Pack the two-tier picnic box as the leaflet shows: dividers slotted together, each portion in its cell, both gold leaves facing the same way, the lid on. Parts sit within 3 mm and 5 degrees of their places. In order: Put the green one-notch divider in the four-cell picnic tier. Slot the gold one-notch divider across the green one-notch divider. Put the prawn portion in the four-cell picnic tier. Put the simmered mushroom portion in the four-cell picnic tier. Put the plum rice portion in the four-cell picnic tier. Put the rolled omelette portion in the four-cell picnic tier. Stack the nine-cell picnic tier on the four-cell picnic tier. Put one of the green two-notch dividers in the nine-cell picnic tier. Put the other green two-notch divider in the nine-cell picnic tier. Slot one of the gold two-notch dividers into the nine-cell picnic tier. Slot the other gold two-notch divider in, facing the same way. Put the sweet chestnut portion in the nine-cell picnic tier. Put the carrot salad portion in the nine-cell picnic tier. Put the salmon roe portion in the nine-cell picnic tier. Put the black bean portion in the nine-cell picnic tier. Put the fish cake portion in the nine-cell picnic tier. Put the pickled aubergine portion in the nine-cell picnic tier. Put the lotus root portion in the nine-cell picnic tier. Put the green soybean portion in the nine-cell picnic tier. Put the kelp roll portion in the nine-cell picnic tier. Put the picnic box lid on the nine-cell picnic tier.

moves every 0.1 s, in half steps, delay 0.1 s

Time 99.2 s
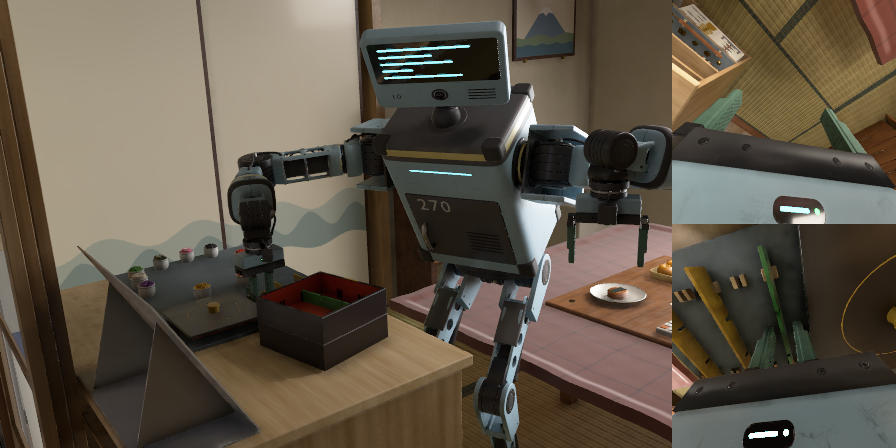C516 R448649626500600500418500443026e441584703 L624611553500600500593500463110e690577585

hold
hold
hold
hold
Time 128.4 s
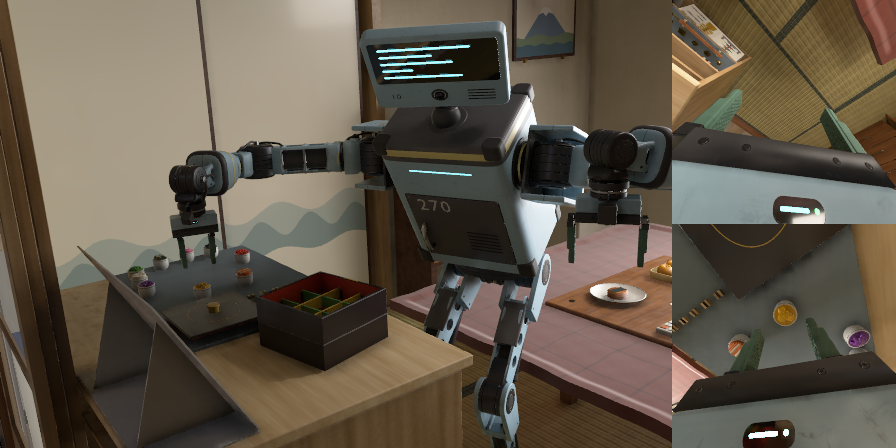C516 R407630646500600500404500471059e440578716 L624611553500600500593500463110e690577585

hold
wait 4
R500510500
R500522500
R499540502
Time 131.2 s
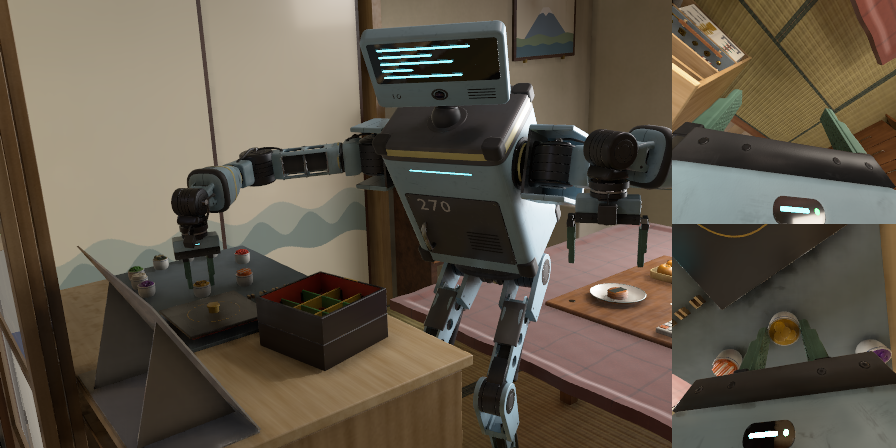C516 R407641646500600500404500471043e441581716 L624611553500600500593500463110e690577585

R522420481500496500500
R542430462500492500500
R561452444502490501500
R571474437502488501500
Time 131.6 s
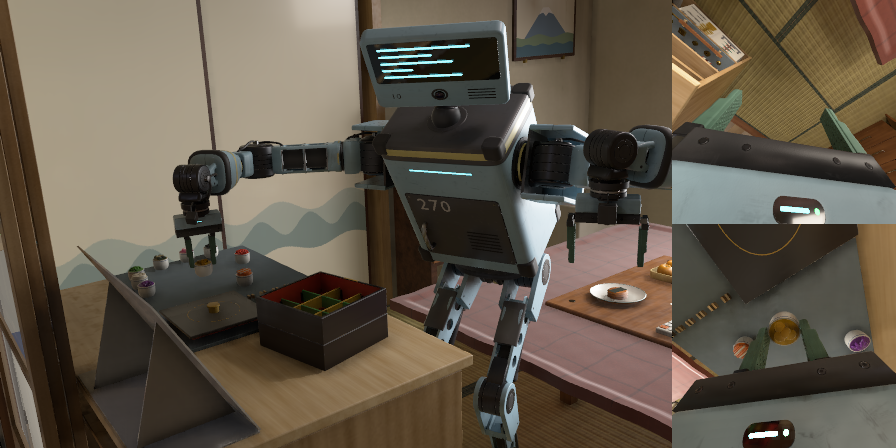C516 R413626640500600500405500467043e440577712 L624611553500600500593500463110e690577585

R577484432500486500500e503488453
R577484432498486499500e504488449
R577484432500486500500e507492446
R579484433501488498500e510490441
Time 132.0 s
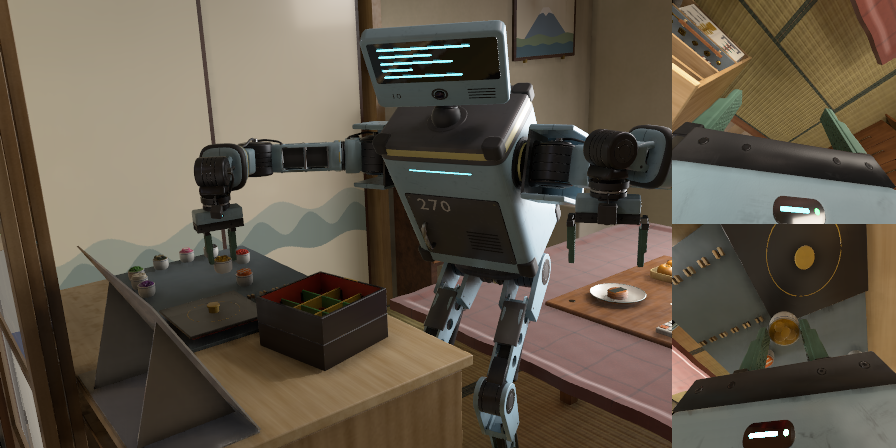C516 R430622626499600500409500458043e441575700 L624611553500600500593500463110e690577585

R577482430499488498500
R577486432500486500500
R577488432500486500500
R577484432498488499500
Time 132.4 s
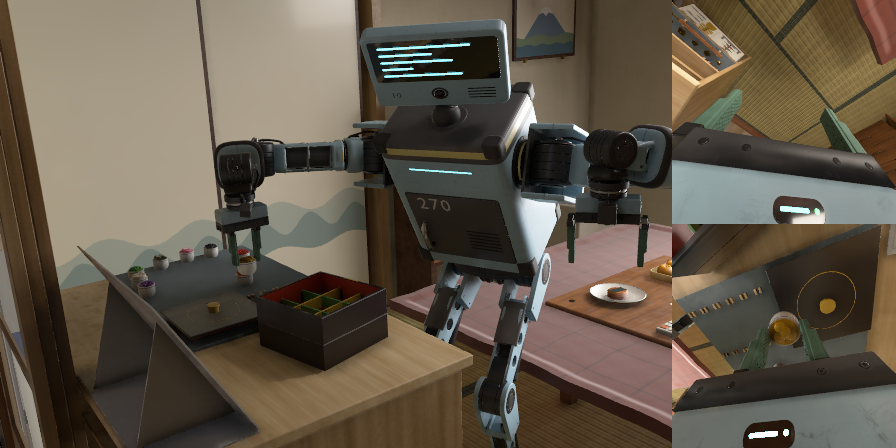C516 R447619611500600500414500449043e445573686 L624611553500600500593500463110e690576585

R577488432500488500500
R577492432500488500500
R577496432500488500500
R579500431498486499500
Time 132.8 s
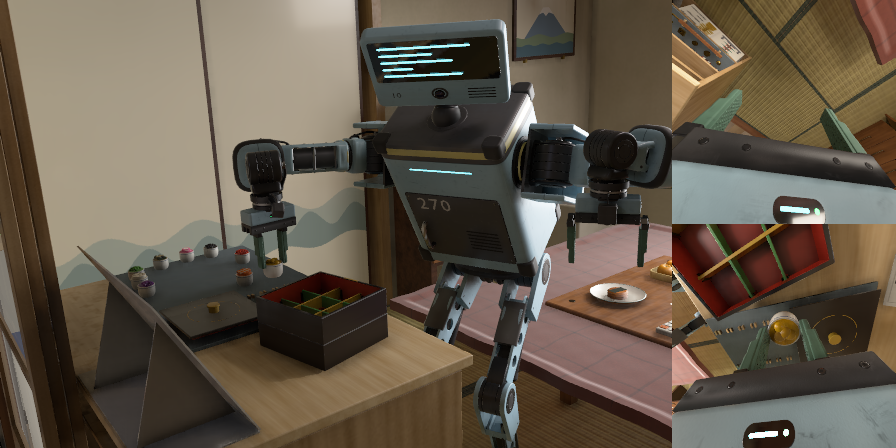C516 R463616596500600500419500442043e452572669 L624611553500600500593500463110e690576585

R577500432498486499500
R577500432500488500500
R579500431500488500500
R576500434498486499500
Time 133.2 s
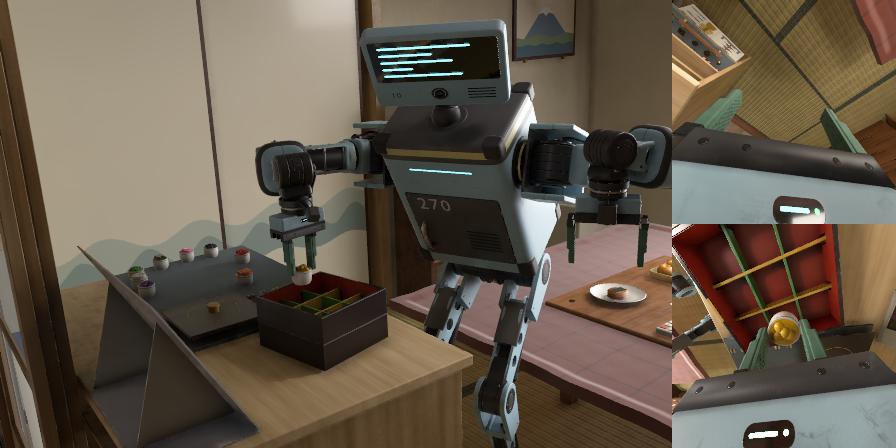C516 R479616583500600501424501435043e461572657 L624611553500600500593500463110e690576585

R571500439498488499500
R561500446499490502500
R544500460499492502500
R527498476
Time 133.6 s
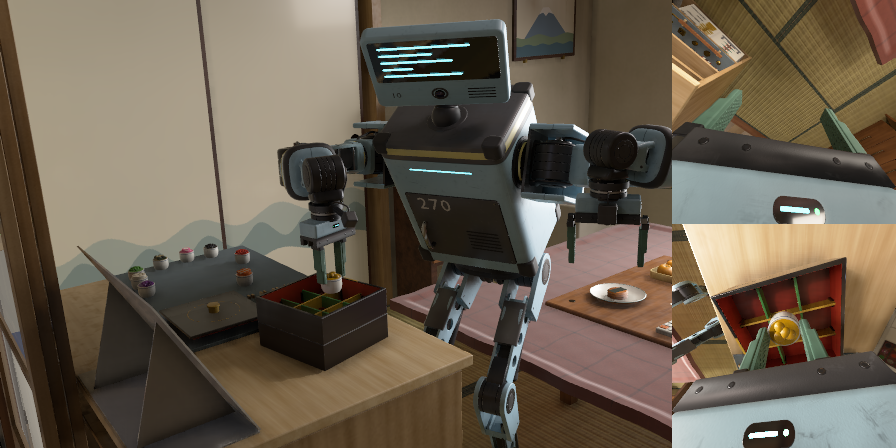C516 R495617568500600501431500428043e479571642 L624611553500600500593500463110e690576585

R511498491
hold
hold
hold
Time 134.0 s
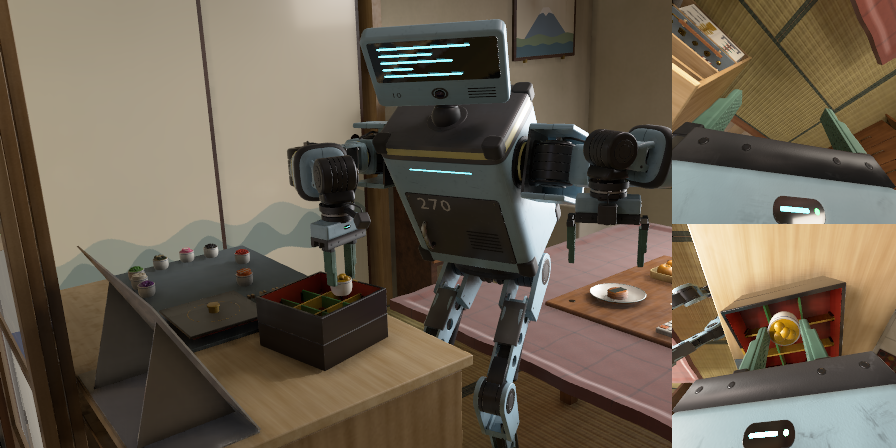C516 R497616566500600500432500427043e480571641 L624611553500600500593500463110e690576585

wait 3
R500512500
R502526501
R502542501
R500552500
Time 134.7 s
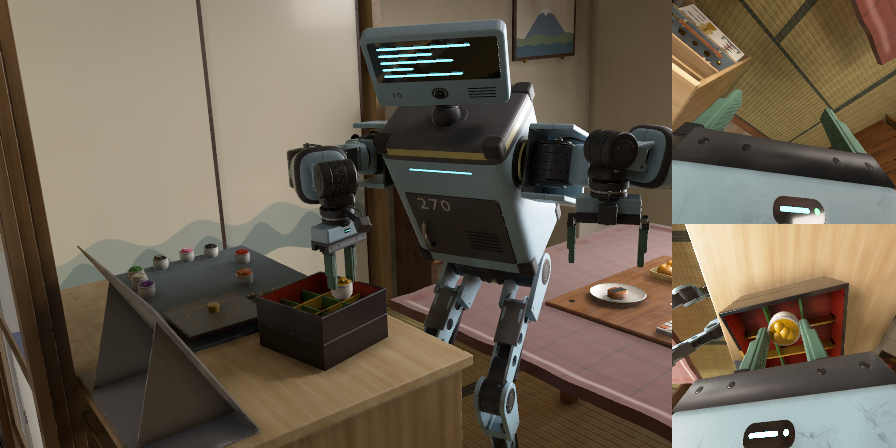C516 R498619566500600500432500427043e480572641 L624611553500600500593500463110e690577585

R500550500
R502540501
R502528501
R500518500
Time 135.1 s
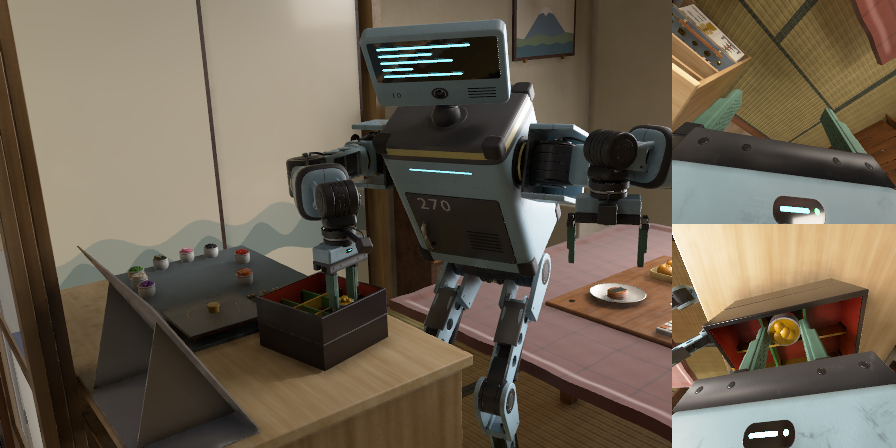C516 R498630566500600500432500427043e479578641 L624611553500600500593500463110e690577585

hold
hold
hold
R500502500500500500514
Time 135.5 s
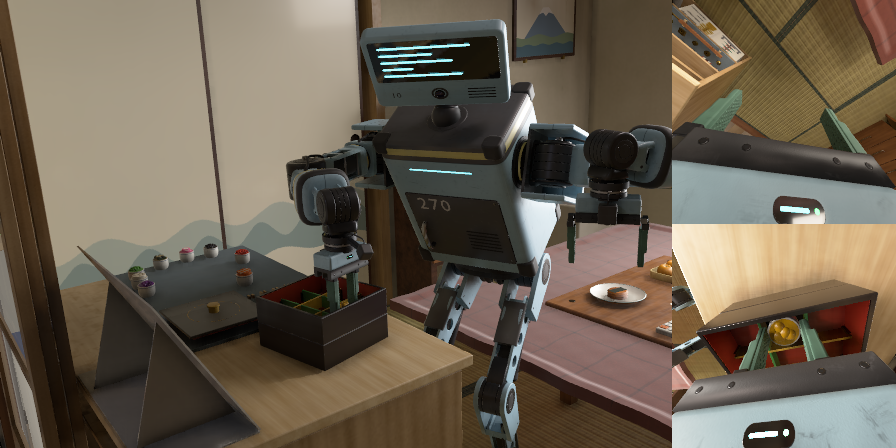C516 R498632566500600500432500427043e479579642 L624611553500600500593500463110e690577585

R500502500500500500506
hold
hold
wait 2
R500490500
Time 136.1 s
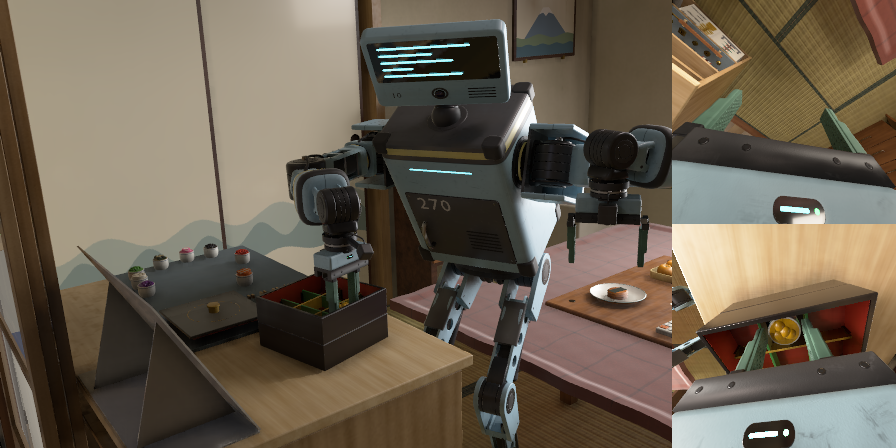C516 R498632566500600500432500427049e479579642 L624611553500600500593500463110e690577585

R500474500
R500446500
R497426503
R483424522500494500500
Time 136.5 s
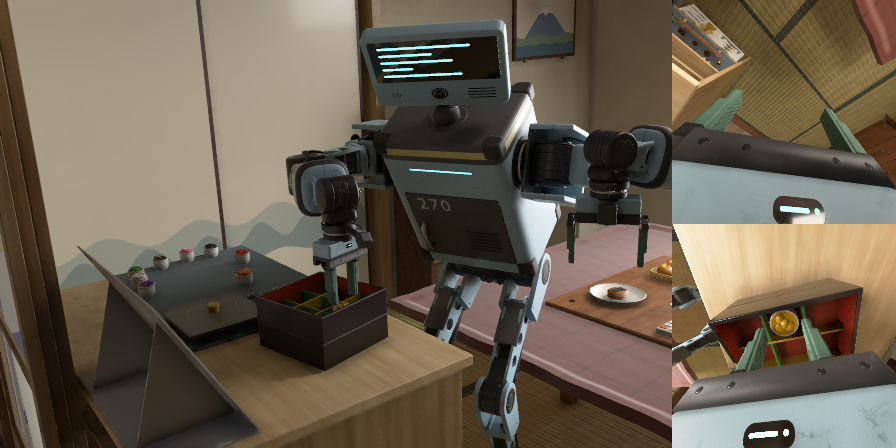C516 R498621567500600500432500427049e479573642 L624611553500600500593500463110e690577585

R469440545500490500510e450462540
R454470568501486498500
R446500583502484499500
R443514588500482500500
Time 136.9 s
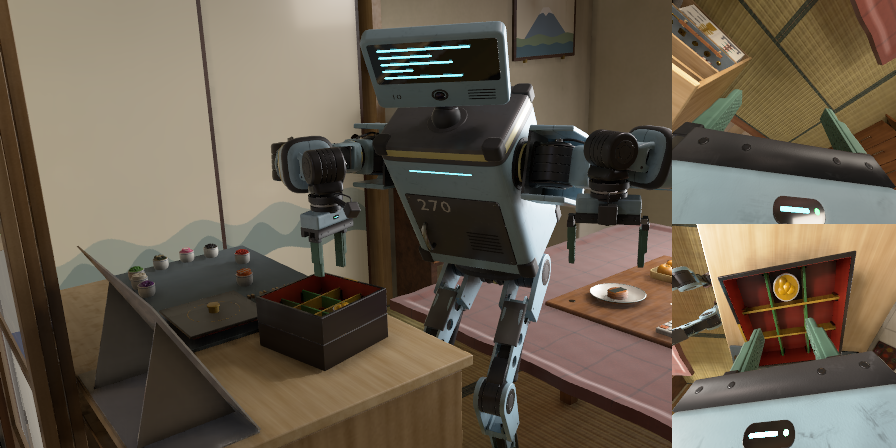C516 R489614580500600500439500421059e465569653 L624611553500600500593500463110e690577585

R443518588500482500500
R442518590502482499500
R443518588502484499500
R443518588500484500500
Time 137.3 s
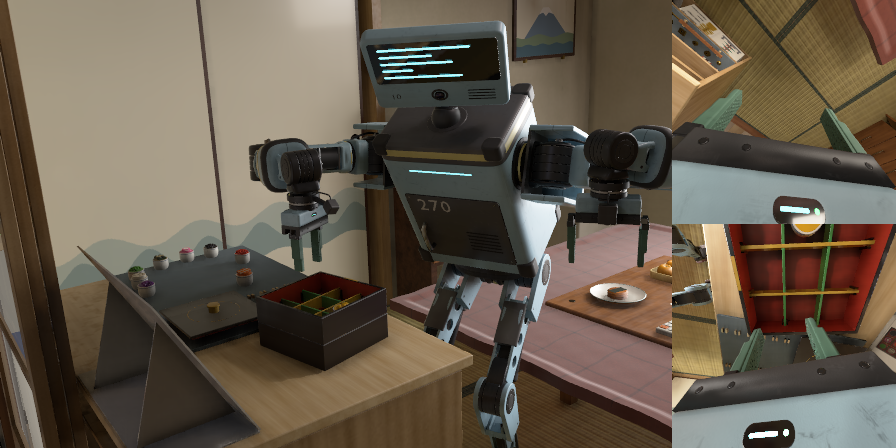C516 R478617597500600500449500414059e454571667 L624611553500600500593500463110e690577585

R445518586500482500500
R445516586502482499500
R443514586502482499500
R443516588502482501500e478504596
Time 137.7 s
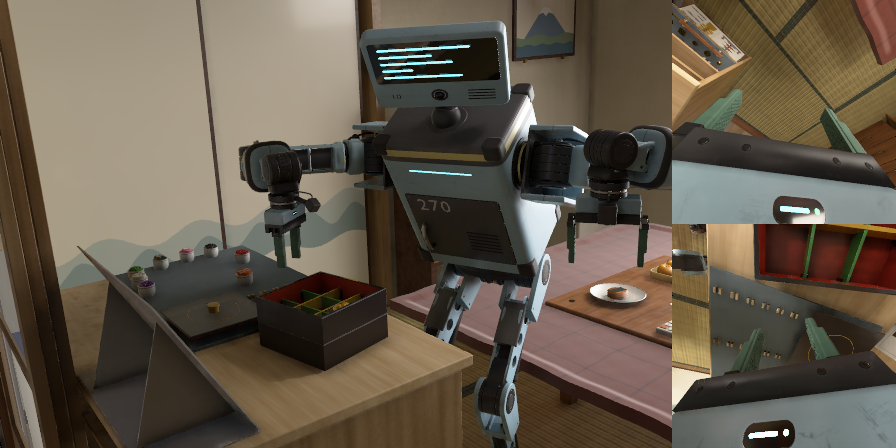C516 R466621615500600500460500408059e444575687 L624611553500600500593500463110e690577585

R444516588500484500500 Le500500500
R443516586500484500500
R443518588502484499500
R443512586500482500500e502500596
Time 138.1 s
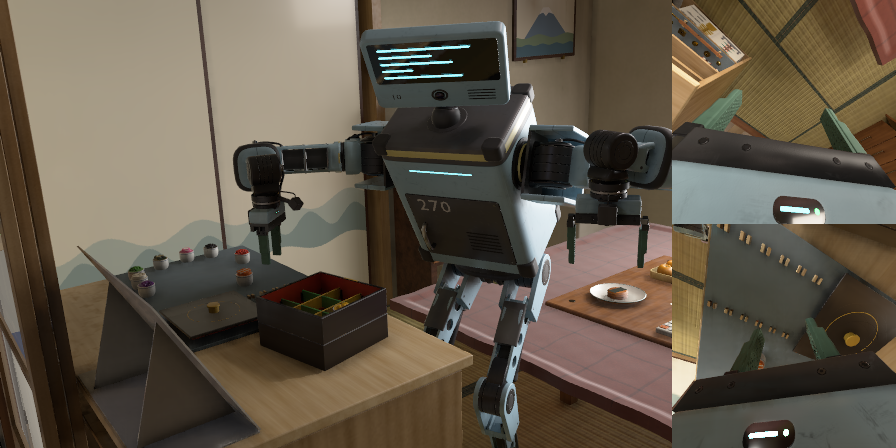C516 R452624637500600500474500403059e440578713 L624611553500600500593500463110e690577585

R445516586500482500500
R446516585502484501500
R446516585502484499500
R450514577500484500500
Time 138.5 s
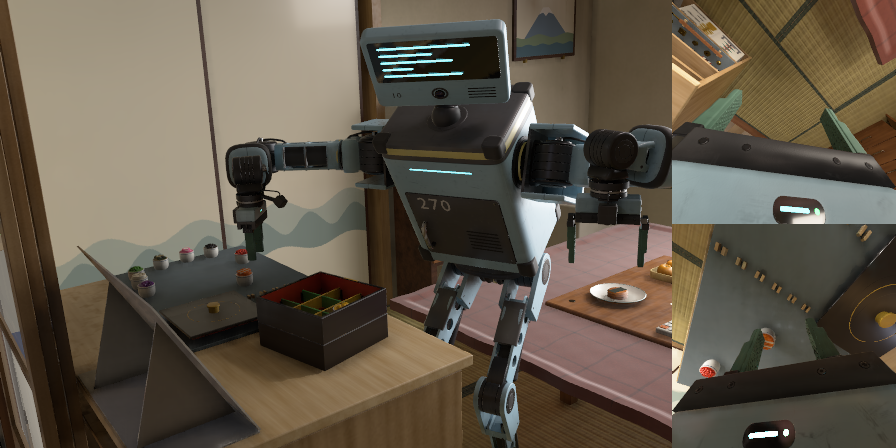C516 R439628655500600500487500401059e443578733 L624611553500600500593500463110e690577585

R454512568500486500500
R468508549500490500500
R482504528
R493502511502498501500
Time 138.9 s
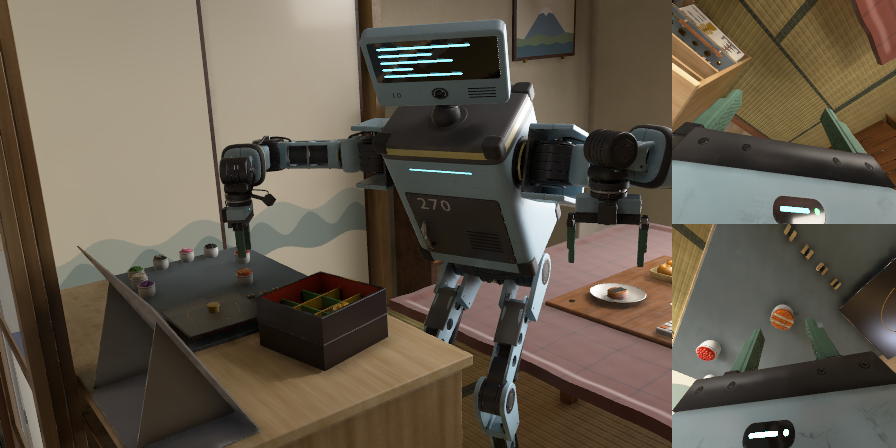C516 R433630666500600499494499400059e446578742 L624611553500600500593500463110e690577585

hold
R500500500
hold
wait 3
R501510498
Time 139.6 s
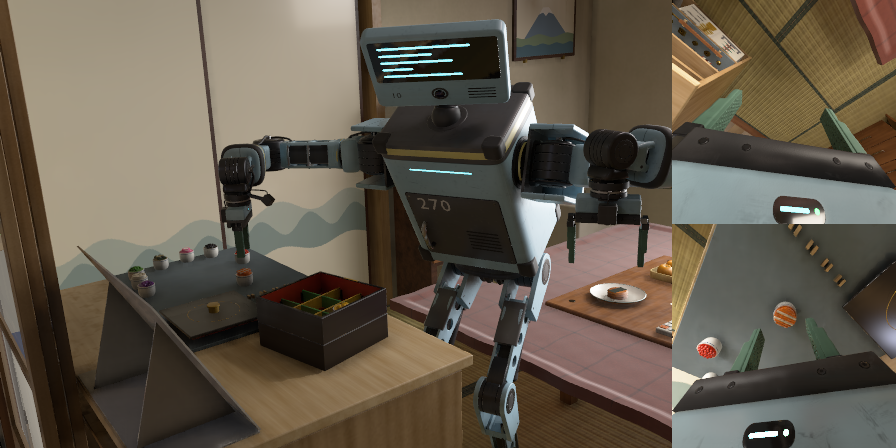C516 R432630667500600500495500400059e446579743 L624611553500600500593500463110e690577585

R501522498
R500540500
R500552500
R500552500
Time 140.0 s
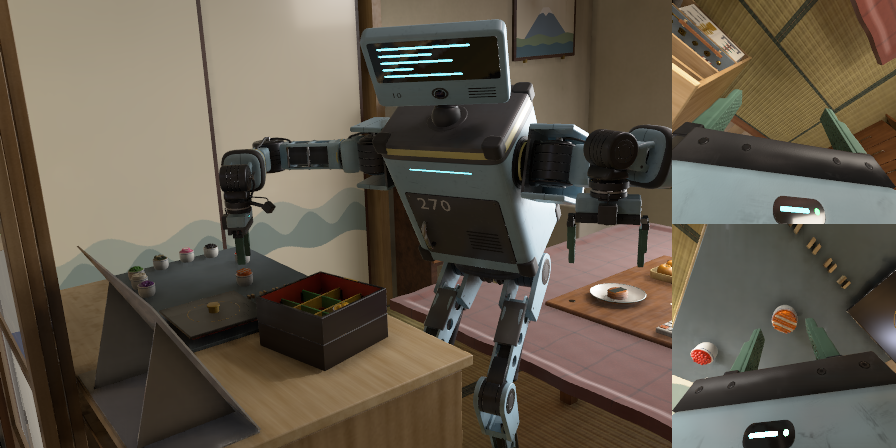C516 R432638667500600501495501400059e446580743 L624611553500600500593500463110e690577585

R502544501
R500532500
R500520500
hold
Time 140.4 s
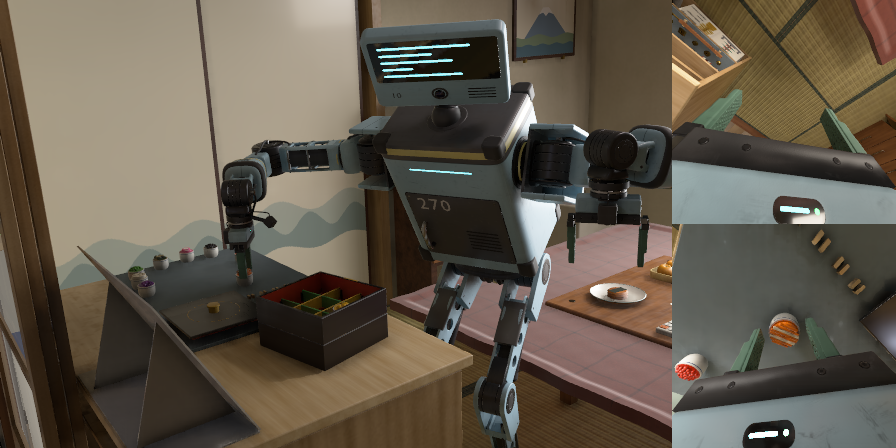C516 R432645667500600500495500400059e446582742 L624611553500600500593500463110e690577585

R500502500
R500500500500500500481
hold
hold
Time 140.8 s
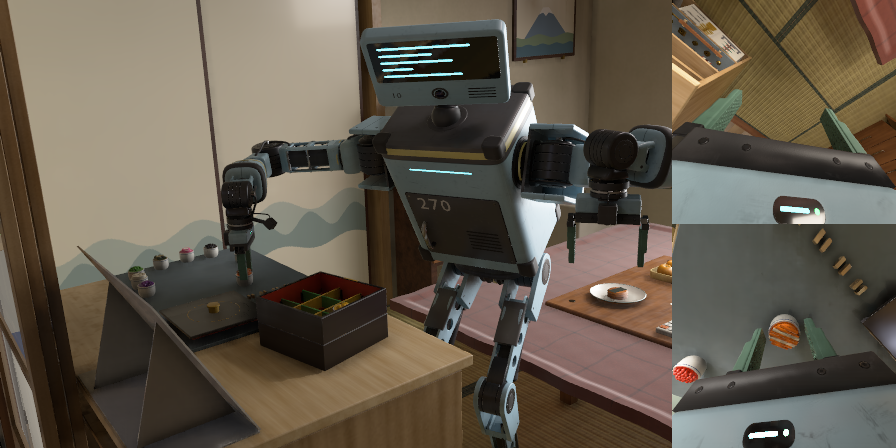C516 R432646667500600500495500400043e446582742 L624611553500600500593500463110e690577585

hold
hold
R500500500500500500496
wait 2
R500488500
R501470498
R502444492
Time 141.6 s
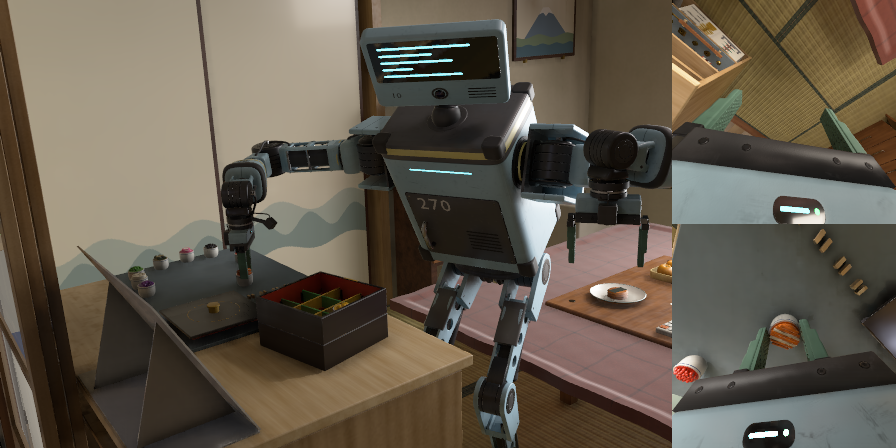C516 R432644667500600500495500400043e446581742 L624611553500600500593500463110e690577585

R508428479
R518436449500498500500e483484456
R528454421
R533466403500498500500
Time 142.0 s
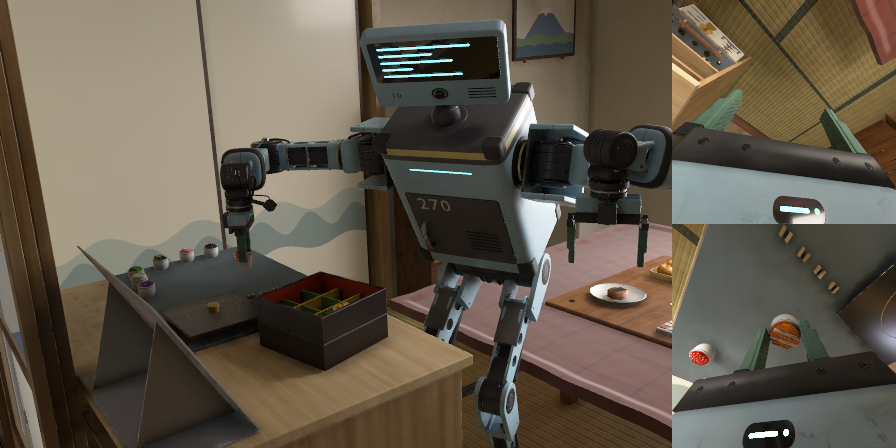C516 R435631659500600500496500400043e443578733 L624611553500600500593500463110e690577585

R536474398500496500500
R538480400
R538480400
R536478400498498501500e502484401
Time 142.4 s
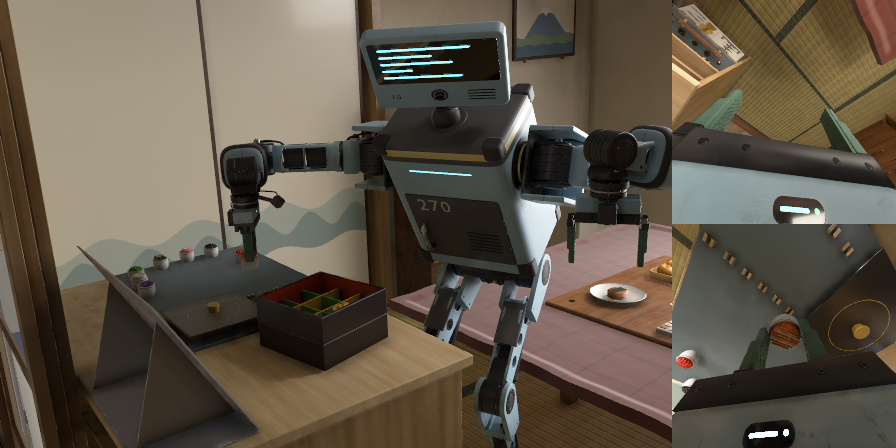C516 R443625637500600501497501400043e440577711 L624611553500600500593500463110e690577585

R536478398498496501500
R536478400
R536480400500496500500
R536480398
